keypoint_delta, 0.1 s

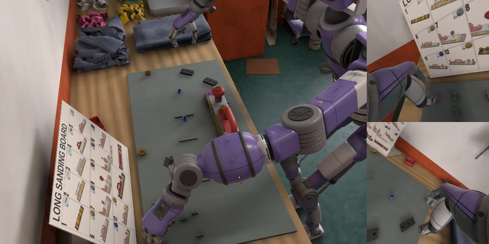R -45 756 1250, 0 100 0, -98 0 -19, 59, tips 15 10 124, 24 84 125, 6 84 125, -10 40 66. L -121 853 452, 0 100 0, 77 0 64, 17, tips 15 -25 124, 16 -69 126, 6 -43 74, -10 -40 66. Base. Camera 915, -5 70 72, 100 7 0

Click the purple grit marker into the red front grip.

R500500500t500500500i501499500m500500500r500500500 L501508500496500498503500504t500500500i500500500m500500499r500500500 B500500500
